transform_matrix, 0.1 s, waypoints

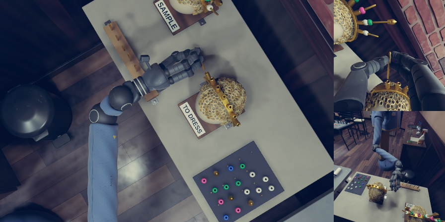R 868 -833 245, 49 -87 -1, -54 -31 78, 1, tips 0 -12 177, 15 12 178, -15 11 178. Base. Camera 575 -757 1520, 9 1 -100, -2 -100 -1
matrix: 0.682 -0.539 0.494 0.868 0.382 -0.314 -0.869 -0.833 0.624 0.782 -0.008 0.245; gripper: 0.001; thumb: 0.000 -0.012 0.177; index: 0.015 0.012 0.178; middle: -0.015 0.011 0.178
base: 0.000 0.000 0.000

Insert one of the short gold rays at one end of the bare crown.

matrix: 0.688 -0.531 0.494 0.862 0.392 -0.301 -0.869 -0.838 0.611 0.792 0.001 0.240; gripper: 0.000; thumb: 0.000 -0.004 0.173; index: 0.015 0.007 0.175; middle: -0.015 0.005 0.176
base: 0.000 0.001 0.000
